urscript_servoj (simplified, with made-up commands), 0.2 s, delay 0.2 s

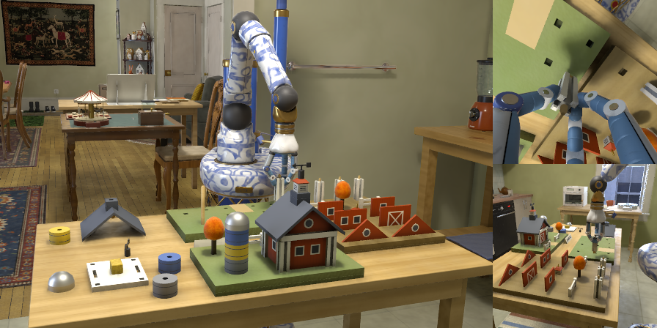R joints -7 19 20 119 -9 43 -80, 409 162 96, -1 1 -100, -39 92 1, 10, tips 0 -27 145, 5 4 145, -5 3 145. Torso joints 512. Base. Camera 2021 96 488, -98 -3 -21, -3 100 2
servoj([-0.1217, 0.3314, 0.3512, 2.0831, -0.1501, 0.7526, -1.4035])
rq_move(237)
set_thumb([0.000, -0.027, 0.145])
set_index([0.005, 0.004, 0.145])
set_middle([-0.005, 0.003, 0.145])
set_torso([0.512])
set_base([0.000, 0.000, 0.0000])

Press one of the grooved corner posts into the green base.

servoj([0.0293, 0.4620, 0.3097, 1.8617, -0.1762, 0.8410, -1.6315])
rq_move(197)
set_thumb([0.000, 0.006, 0.127])
set_index([-0.029, -0.017, 0.108])
set_middle([0.029, -0.017, 0.109])
